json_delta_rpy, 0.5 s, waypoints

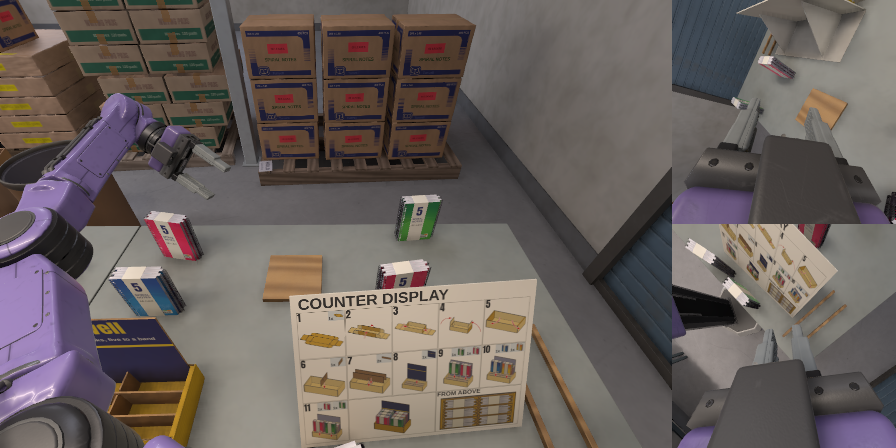R 431 -225 433, 4 42 -91, 100 -10 0, 22. L 503 502 322, 7 -86 -50, -53 39 -75, 60. Base. Head 26 43. Camera 125 37 699, 66 32 -68, 44 -90 0

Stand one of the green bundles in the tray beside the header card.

{"right": {"position": {"x": -0.7, "y": -0.3, "z": -0.1}}, "left": {"position": {"x": 0.6, "y": -0.7, "z": 0.8}}, "base": {"forward": 0.0, "left": 0.0, "turn_left": -17.5}}
